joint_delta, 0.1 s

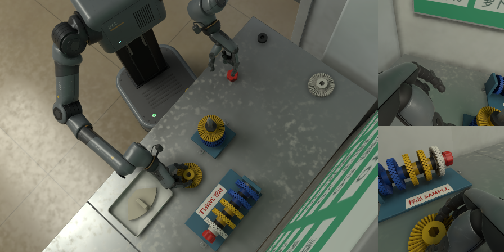R joints 20 40 -16 87 -129 44 -126, 652 -154 29, 21 68 -70, 92 -38 -9, 25, tips 18 17 124, 26 73 125, 6 44 75, -13 40 67. L joints 30 89 -7 140 -116 78 -58, 466 164 264, 42 -52 -74, -71 -70 9, 37, tips 17 -10 124, 27 -83 125, 6 -44 74, -13 -40 67. Torso joints 580. Base. Camera 978 -137 1534, -31 7 -95, 55 82 -12

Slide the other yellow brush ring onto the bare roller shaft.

R500500499500497501502484t499505499i500497499m500500500r500500500 L501499499499500500499499t500501500i500500500m500500500r500500500
